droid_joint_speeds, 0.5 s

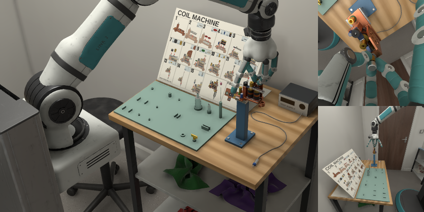R joints 15 42 78 -1 60 70, 674 -167 263, 0 -1 -100, 9 -100 1, 5, tips 0 -10 146, 96 -31 142, 7 9 146, -5 8 146, -92 -30 144. Torso joints 789. Base. Camera -444 -944 1162, 54 60 -59, 71 -70 -6

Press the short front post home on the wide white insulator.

[0.00, 0.02, 0.00, 0.00, -0.01, 0.00, 1.00, 0.000, 0.000, 0.000, 0.000, 0.000, 0.000, 0.000, 0.000, 0.000, 0.000, 0.000, 0.000, 0.000, 0.000, 0.000, 0.000, 0.000, 0.000, 0.000]
